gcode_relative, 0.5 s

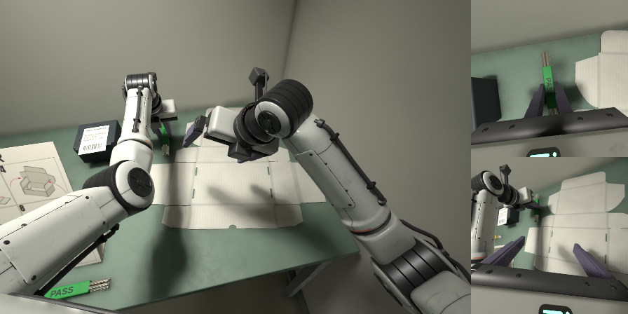R 488 121 184, 35 50 -80, 19 -87 -46, 128. L 672 360 21, 32 13 -94, 37 -93 0, 24. Base. Head 10 50. Camera 146 14 581, 63 11 -77, 17 -98 0

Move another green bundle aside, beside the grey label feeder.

T2 G91 G1 X-11.2 Y65.2 Z10.0 A-0.1 B0.3 C-1.4 S0.4
